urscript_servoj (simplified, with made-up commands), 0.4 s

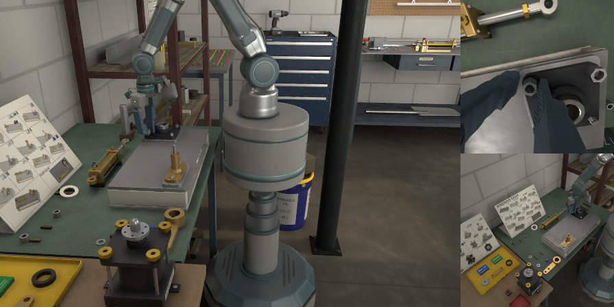R joints -21 25 126 1 30 -134, 428 151 929, -1 0 -100, -44 -90 0, 27. Torso joints 207. Base. Camera -32 1458 1441, 11 -91 -41, -99 -12 0
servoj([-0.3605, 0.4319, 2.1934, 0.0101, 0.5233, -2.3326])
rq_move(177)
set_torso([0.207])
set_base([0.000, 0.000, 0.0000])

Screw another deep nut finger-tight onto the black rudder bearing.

servoj([-0.3650, 0.4352, 2.1911, -0.0068, 0.5203, -2.3519])
rq_move(255)
